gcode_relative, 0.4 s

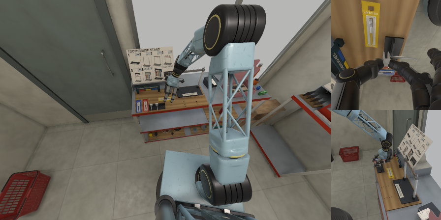R 675 297 155, -14 35 -93, -95 -32 2, 7, tips 0 -16 175, 30 94 176, 0 14 177, -30 95 176. Base. Camera 12 214 843, 57 8 -82, 14 -99 0

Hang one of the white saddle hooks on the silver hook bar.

G91 G1 X49.3 Y-51.3 Z58.8 A0.1 B0.7 C0.7 S0.0
